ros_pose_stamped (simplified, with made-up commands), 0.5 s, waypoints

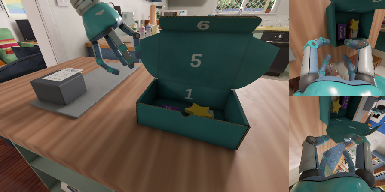R 545 -185 1068, 19 70 -69, 55 51 67, 52, tips 0 -33 123, 33 0 123, 0 33 124, -33 0 123. L 449 184 1006, 16 -47 -87, 66 -61 45, 52, tips 0 33 123, 32 0 123, 0 -32 123, -32 0 123. Base. Head 20 31. Camera 160 31 1105, 80 29 -52, 34 -94 0
right_pose: {position: {x: 0.5447, y: -0.1854, z: 1.0675}, orientation: {x: -0.304, y: -0.867, z: -0.393, w: 0.027}}
right_gripper: {position: 0.0525}
right_thumb: {thumb_x: 0.0000, thumb_y: -0.0327, thumb_z: 0.1233}
right_index: {index_x: 0.0327, index_y: 0.0000, index_z: 0.1232}
right_middle: {middle_x: 0.0000, middle_y: 0.0331, middle_z: 0.1236}
right_ring: {ring_x: -0.0327, ring_y: 0.0000, ring_z: 0.1231}
left_pose: {position: {x: 0.4494, y: 0.1840, z: 1.0055}, orientation: {x: 0.896, y: 0.362, z: -0.015, w: 0.255}}
left_gripper: {position: 0.0519}
left_thumb: {thumb_x: 0.0000, thumb_y: 0.0330, thumb_z: 0.1231}
left_index: {index_x: 0.0325, index_y: 0.0000, index_z: 0.1230}
left_middle: {middle_x: 0.0000, middle_y: -0.0324, middle_z: 0.1232}
left_ring: {ring_x: -0.0322, ring_y: 0.0000, ring_z: 0.1230}
base: {forward: 0.0000, left: 0.0000, turn_left: 0.000}
head: {pan: 0.351, tilt: 0.548}

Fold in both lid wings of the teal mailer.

right_pose: {position: {x: 0.5655, y: -0.1892, z: 1.0483}, orientation: {x: -0.361, y: -0.862, z: -0.335, w: 0.122}}
right_index: {index_x: 0.0337, index_y: 0.0000, index_z: 0.1226}
right_middle: {middle_x: 0.0000, middle_y: 0.0330, middle_z: 0.1236}
right_ring: {ring_x: -0.0336, ring_y: 0.0000, ring_z: 0.1225}
left_pose: {position: {x: 0.5756, y: 0.2313, z: 1.0611}, orientation: {x: 0.888, y: 0.353, z: -0.112, w: 0.272}}
left_gripper: {position: 0.0523}
left_thumb: {thumb_x: 0.0000, thumb_y: 0.0331, thumb_z: 0.1231}
left_index: {index_x: 0.0327, index_y: 0.0000, index_z: 0.1231}
base: {forward: 0.0002, left: 0.0000, turn_left: 0.000}
